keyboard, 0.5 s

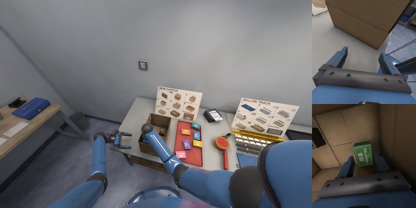R -57 819 353, 0 100 0, -28 0 -96, 59. L -209 806 367, 84 53 11, 13 0 -99, 94. Base. Camera 881, 0 72 70, 100 0 0

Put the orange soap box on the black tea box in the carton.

R> d25 r139 w4 i11 j7 z11
